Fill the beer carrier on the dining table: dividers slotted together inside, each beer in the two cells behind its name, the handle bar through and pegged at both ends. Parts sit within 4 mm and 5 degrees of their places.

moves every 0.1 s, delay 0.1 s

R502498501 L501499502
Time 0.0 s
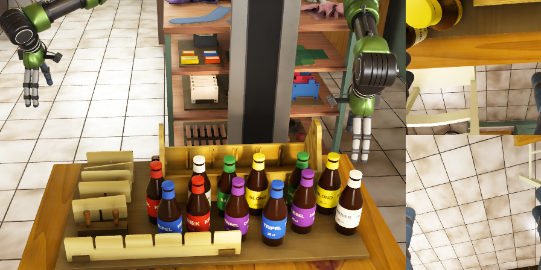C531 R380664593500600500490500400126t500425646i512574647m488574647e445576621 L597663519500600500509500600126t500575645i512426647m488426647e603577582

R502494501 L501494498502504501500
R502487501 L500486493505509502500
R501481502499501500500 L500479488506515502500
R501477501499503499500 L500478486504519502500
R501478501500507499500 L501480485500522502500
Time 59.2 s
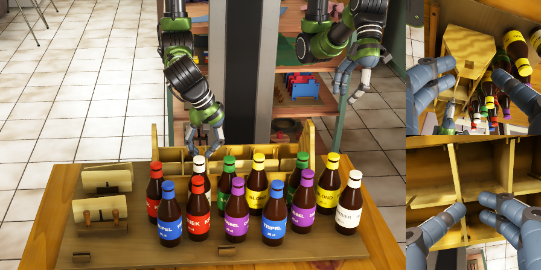C531 R501681533489599500401489495014t500483646i512514647m488514647e482638617 L594641541470595492526500404038t500528645i512473646m488473646e591642629

R499514501t500503499
Rt500504499
hold
R497505501
hold
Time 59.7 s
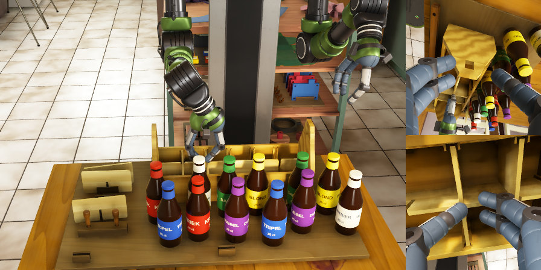C531 R502684533490599499401490495012t500485645i512514647m488514647e482638618 L594641542470595492526500404038t500528645i512473646m488473646e591642629

R497503501t500497500i500504500m500505500
R497496501500503501500t500494500i500506500m500506500
R497486501500506500500t500494501
R498468501499511500500t500494501m500503500
R498453501499514499500t500498500
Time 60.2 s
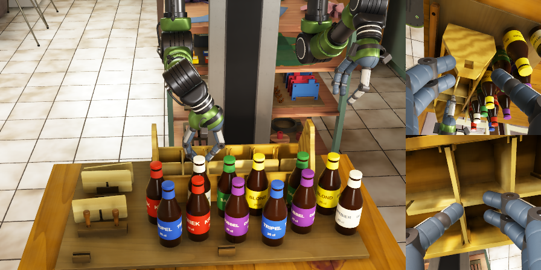C531 R501682533490599500401490499022t500480645i512519647m488519647e482638618 L594641541470595492526500403038t500528645i512473646m488473646e591642628

R496446499499518499500
R491446497499520499500
R484453492499521499500
R477461488499521498500
R469471483499521498500
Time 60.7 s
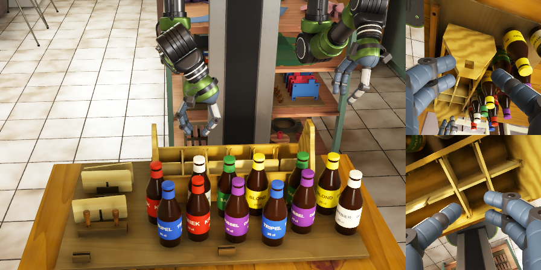C531 R497660531491600501404491527024t500479645i512520647m488520647e481637615 L594641541470595492526500404038t500528645i512473646m488473646e591642629

R462480480498521499500
R455490475498521500500
R450498473498520500500
R446503471498520500500
R445505470498520500500
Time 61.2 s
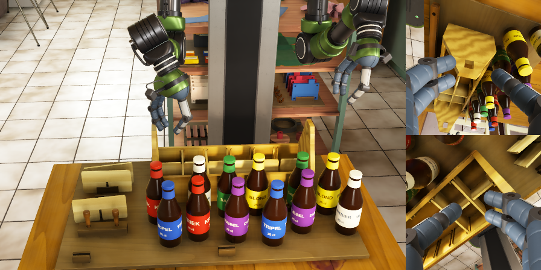C531 R479654521494600501417494556024t500479645i512520647m488520647e476635608 L594641541470595492526500404038t500528645i512473646m488473646e591642629

R445505470498520500500
R445506470498519500500
R446507471498520500500
R448510471497520500500
R453515474497521500500
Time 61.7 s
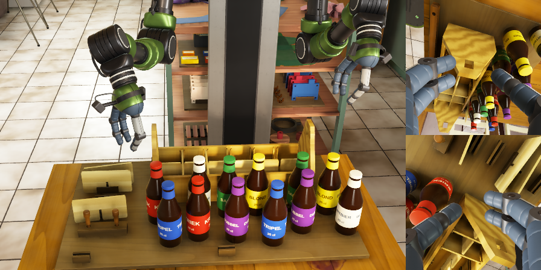C531 R455657507495600501438496578024t500479645i512520647m488520647e468630600 L594641541470595492526500404038t500528645i512473646m488473646e591642629

R458522477497521501500
R466531482498521501500
R473538486498520501500
R482544490497520501500
R489546494497518501500
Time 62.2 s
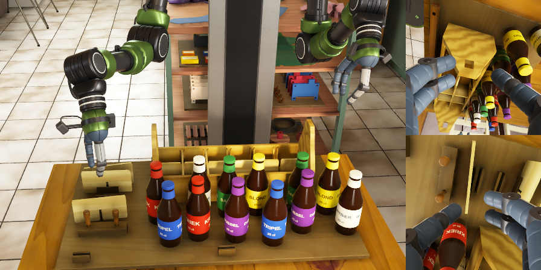C531 R438670498495600500466498594024t500479645i512520647m488520647e463626595 L594641541470595492526500404038t500528645i512473646m488473646e591642629

R495540498498515501500
R499531500499510501500
R501518501499506501500
hold
hold
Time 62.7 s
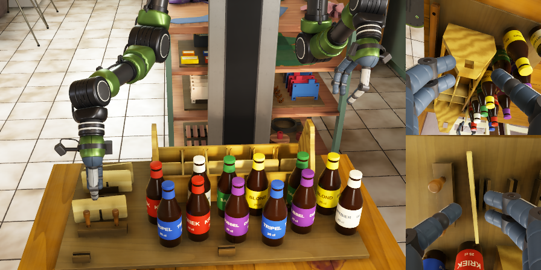C531 R436684496494600499483500599024t500479645i512520647m488520647e464627596 L594641541470595492526500404038t500528645i512473646m488473646e591642629

hold
hold
R500508501t500504500i500495500m500494500
R501517501
R501522501t500504500i500495500m500494500
R501519500t500504500i500495500m500494500
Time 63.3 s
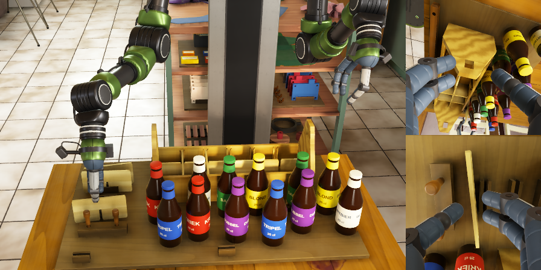C531 R436687496494600499484500599018t500481645i512517647m488516647e464627597 L594641541470595492526500404038t500528645i512473646m488473646e591642629

R500512500t500504500i500495500m500494500
Rt500504500i500495500m500494500
Rt500504500i500495500m500494500
Rt500504500i500495500m500495499
Rt500505500i500495500
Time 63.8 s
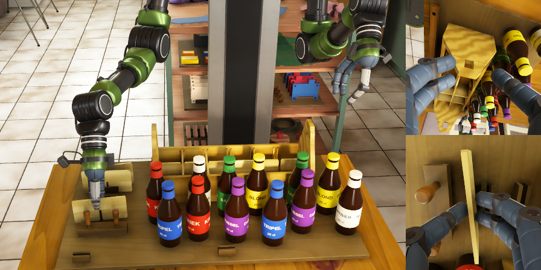C531 R436692496494600499483500599005t500487645i512510647m488508647e464627596 L594641541470595492526500404038t500528645i512473646m488473646e591642629

R500498501t500503498i500497498m500496498
R500490501t500511494i500491495m500489495
R500480501t500518490i500486492m500483492
R500466501500497500500t500520489i500485492m500482491
R501456502500493500500t500519490i500485493
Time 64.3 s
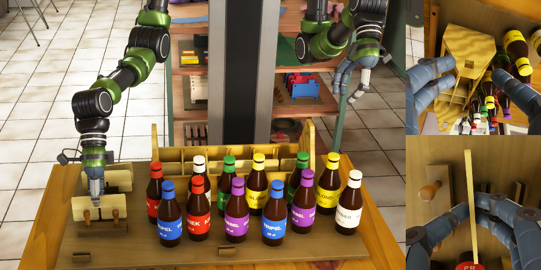C531 R436690496494600499483500599000t500490644i512507646m488506647e464627596 L594641541470595492526500404038t500528645i512473646m488473646e591642629

R501445502500488500500
R503439502501484500500
R509437505501481501500
R517440508502479501500
R529448513502478501500
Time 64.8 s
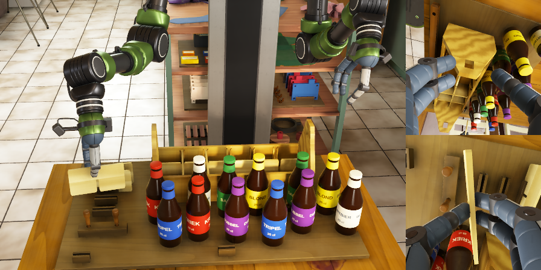C531 R437667497493600498466500594000t500490644i512507646m488506646e463626595 L594641541470595492526500404038t500528645i512473646m488473646e591642629

R539457518502478500500
R550470523502478500500
R557481525502479500500
R561489527501480501500
R562493528501481501500
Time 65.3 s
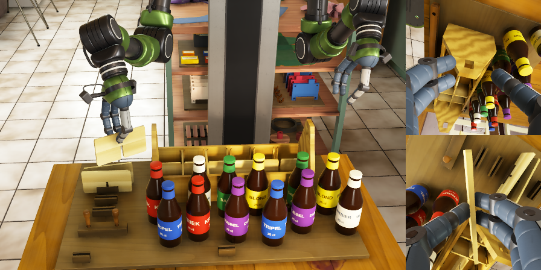C531 R454649504493600498437497578000t500490644i512507646m488506646e467628596 L594641541470595492526500404038t500528645i512473646m488473646e591642629

R563495528501481500500
R562495528501482500500
R562495527501482500500
R562495528502482501500
R562495527501481501500
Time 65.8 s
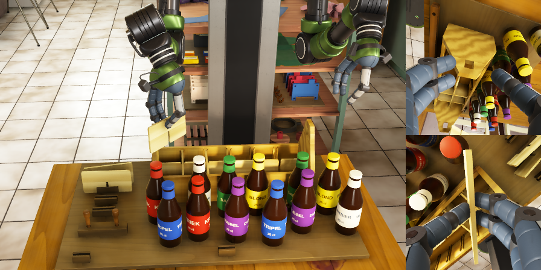C531 R482647516492600496418495557000t500490644i512507646m488506646e477633603 L594641541470595492526500404038t500528645i512473646m488473646e591642629

R561496528501481501500
R560501527501480500500
R557508526501480500500
R550520523501479500500
R541530519501478501500
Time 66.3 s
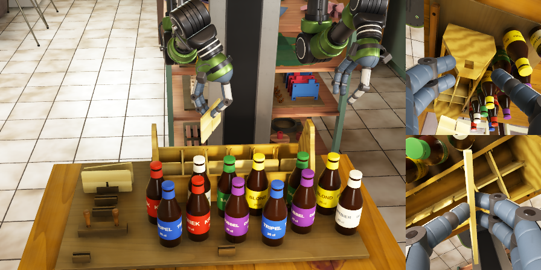C531 R509647527491599495405493530000t500490644i512507646m488506646e485635608 L594641541470595492526500404038t500528645i512473646m488473646e591642629

R529542514500479501500
R519548510500480501500
R509544506500485500500
R503533503500489500500
R500518501
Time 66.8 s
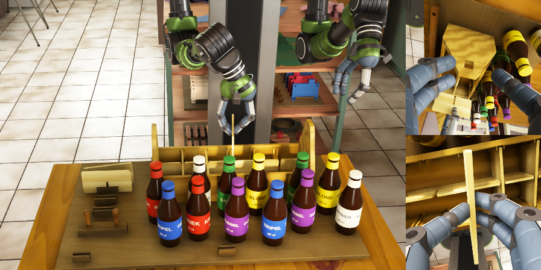C531 R521664533491599493400491500000t500490644i512507646m488506646e488637615 L594641541470595492526500404038t500528645i512473646m488473646e591642629

Rt500518492m500482491
hold
R500500501
hold
R499500501
R498503501501497501500
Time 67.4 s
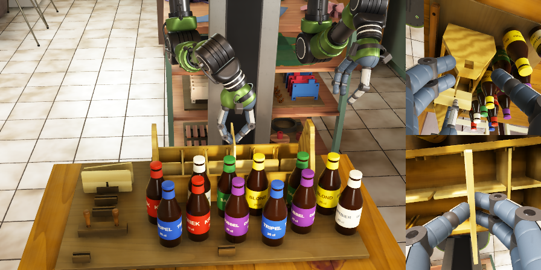C531 R522669533491599493401491495000t500490644i512507646m488506646e487637616 L594641541470595492526500404038t500528645i512473646m488473646e591642629

R498507500503495501500
R499509500
R499511500
R499515501
R499521501
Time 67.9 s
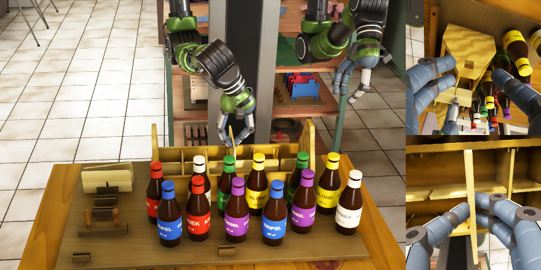C531 R521672533491599495401490491000t500490644i512507646m488506646e487637615 L594641541470595492526500404038t500528645i512473646m488473646e591642629

R500526502
R500528501
R500522501
R500513501
hold
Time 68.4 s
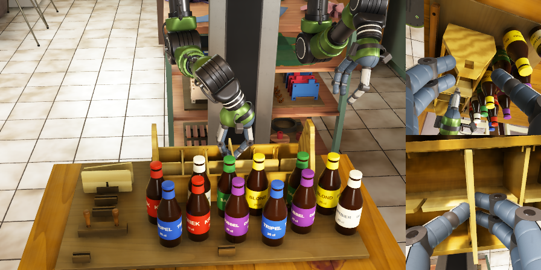C531 R521682533491599495401490491000t500490644i512507646m488506647e487638617 L594641541470595492526500404038t500528645i512473646m488473646e591642629

hold
hold
Rt500513493i500489494m500486493
R499498501t500505498i500496498m500495498
R500497501t500499500i500501500m500501500
R500495501t500498500i500502500m500502500
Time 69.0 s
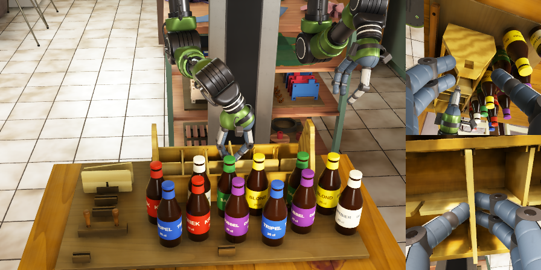C531 R521684533491599495401490491000t500489644i512507646m488506647e487638617 L594641541470595492526500404038t500528645i512473646m488473646e591642629

R500490502501501501500t500497500i500503500m500503500
R499486502i500503500
R498482503502502501500t500498500m500502500
R495483504503503501500t500499500i500503500m500505499
R491489504t500500501m500505500
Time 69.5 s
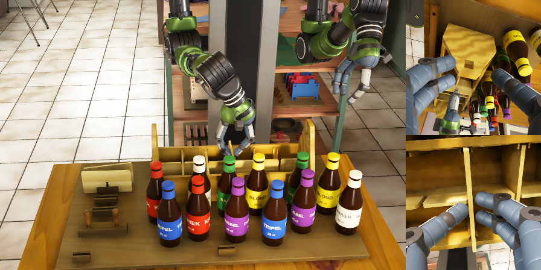C531 R521679533490599497401489492008t500486645i512511646m488510647e487637616 L594641541470595492526500404038t500528645i512473646m488473646e591642629

R488497503502502500500t500500501
R491501502
R495501501
Ri500501501
hold
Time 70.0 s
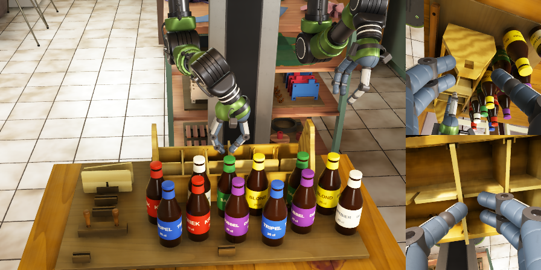C531 R518677534489599499401489494012t500485646i512514647m488514647e486637616 L594641541470595492526500404038t500528645i512473646m488473646e591642629

hold
hold
hold
R498500501
Rt500501499
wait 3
R499504501
R499509501t500503499
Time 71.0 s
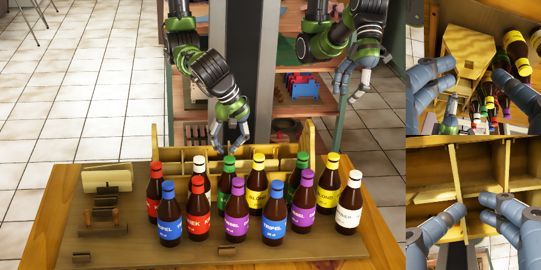C531 R518677534490599499401489494014t500484646i512514647m488514647e486637616 L594641541470595492526500404038t500528645i512473646m488473646e591642629

R499514501
R498517501500500501500
R498519501
R498518501t500504500
R498513501
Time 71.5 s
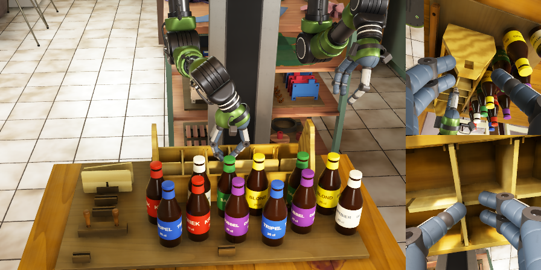C531 R518683534489599499401489494014t500483645i512514647m488514647e486638617 L594641541470595492526500404038t500528645i512473646m488473646e591642629

hold
hold
hold
R496506501
R496505501500501501500t500498500i500504500m500504500
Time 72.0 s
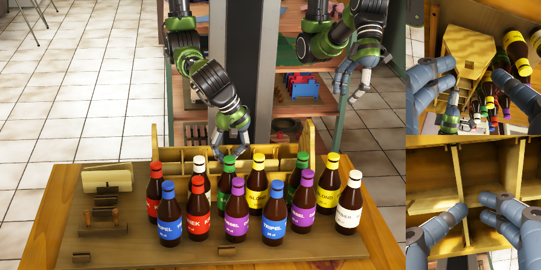C531 R518684534490599499401490494012t500486645i512514647m488514647e486638617 L594641541470595492526500404038t500528645i512473646m488473646e591642629

R496497501500503501500t500495500i500506500m500506500
R496486501500506500500t500494500
R497468501500510499500t500494500
R498451501499514498500t500497500
R494442502499517497500
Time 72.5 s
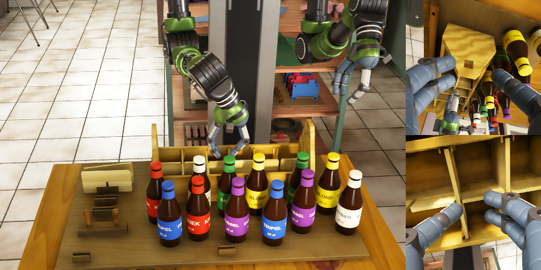C531 R517678534491600500400491503024t500479645i512520647m488520647e486638617 L594641541470595492526500403038t500528645i512473646m488473646e591642628

R487442502499520496500
R476449501498521496500
R466458500498521496500
R454470500498521497500
R445480501498521497500
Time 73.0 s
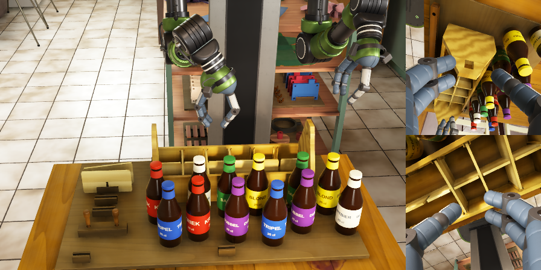C531 R508656534496600499405497532025t500478645i512520647m488520647e484638617 L594641541470595492526500404038t500528645i512473646m488473646e591642629

R439490501498520497500
R436497501498519498500
R435500500497518498500
R435501500497518499500
R435502501497518499500
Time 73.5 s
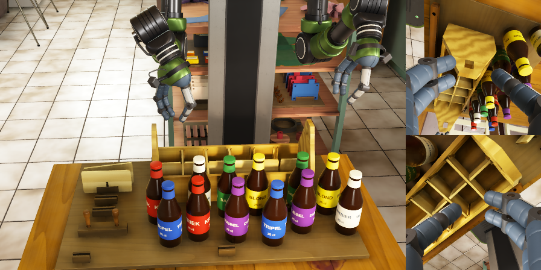C531 R481652534500600496419503559025t500478645i512520647m488520647e477639620 L594641541470595492526500404038t500528645i512473646m488473646e591642629

R435502501497518499500
R435503501497519499500
R436505500496519499500
R440512500496520499500
R446521500496521499500
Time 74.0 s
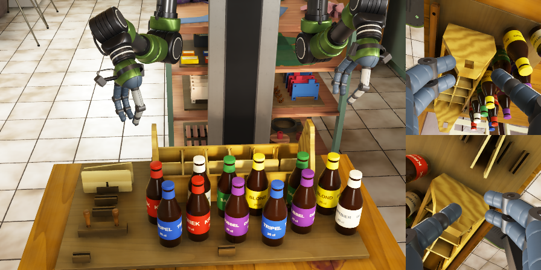C531 R453654533501600491439508579025t500478645i512520647m488520647e471639623 L594641541470595492526500404038t500528645i512473646m488473646e591642629

R457532501496521500500
R467541501496521500500
R479549502496520500500
R488552502496518500500
R496546502497514501500
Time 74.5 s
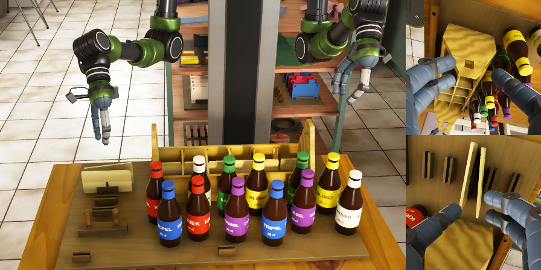C531 R436670533500599486467514593025t500478645i512520647m488520647e471640629 L594641541470595492526500404038t500528645i512473646m488473646e591642629

R500534501498510501500
R501519501
R501508501
hold
hold
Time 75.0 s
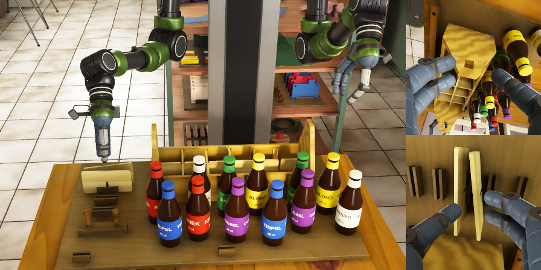C531 R436682533497599484478515596025t500478645i512520647m488520647e474641634 L594641541470595492526500404038t500528645i512473646m488473646e591642629

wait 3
R501499500
hold
R501499501
R501499501
hold
hold
R501504501t500503501i500495500m500495500
R501509501t500504501i500494500m500494500
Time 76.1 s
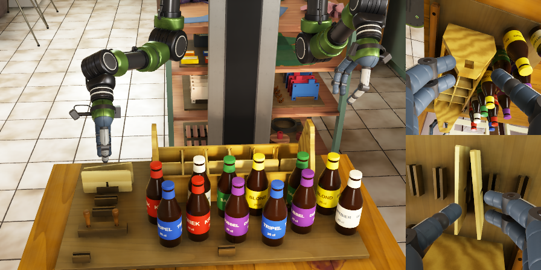C531 R436682533497599483477515596024t500479645i512520647m488520647e474641635 L594641541470595492526500404038t500528645i512473646m488473646e591642629

R501513501t500505500i500494500
R500514501t500506500i500496500m500496500
R500514501t500506498i500495498m500495498
R500512501t500503500i500499500m500498500
R500510501
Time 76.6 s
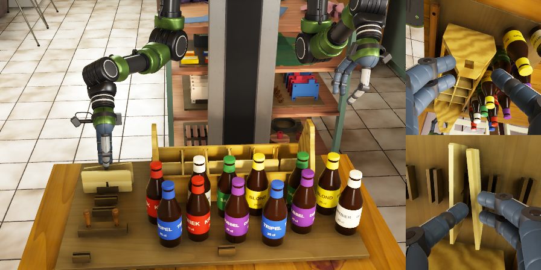C531 R436688533497599484477515596008t500487645i512512646m488512646e475641635 L594641541470595492526500404038t500528645i512473646m488473646e591642629

R501507501
R500505502
R500504503
R499503504
R499503504
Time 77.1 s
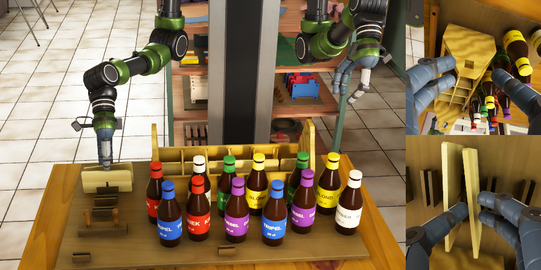C531 R436691533497599483477515596009t500487646i512513647m488512647e475642636 L594641541470595492526500404038t500528645i512473646m488473646e591642629

R500503505
R500503504
R500502503
hold
hold
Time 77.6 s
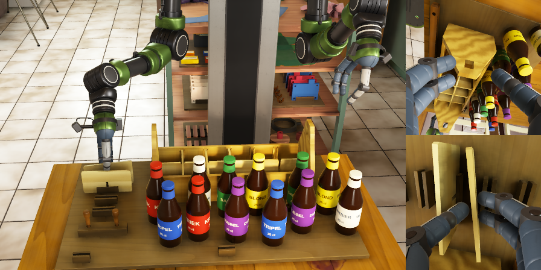C531 R436692535497599484477515596009t500487646i512513647m488512647e475642637 L594641541470595492526500404038t500528645i512473646m488473646e591642629

hold
Rt500505500i500494500m500494500
hold
Rt500506500i500494500m500494500
Rt500504498i500496498m500496498
Rt500512493i500490495m500491495
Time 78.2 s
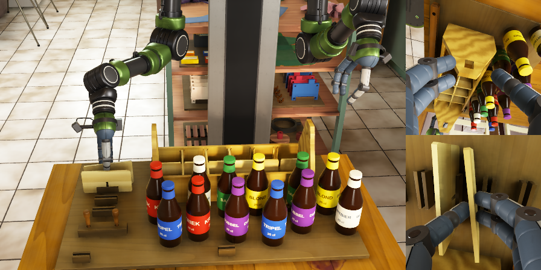C531 R436692535497599484477515596002t500490646i512509648m488509648e475642637 L594641541470595492526500404038t500528645i512473646m488473646e591642629

R500500501t500520489i500485492m500485492
Rt500521488i500483491m500483491
hold
R500494501
R500485501
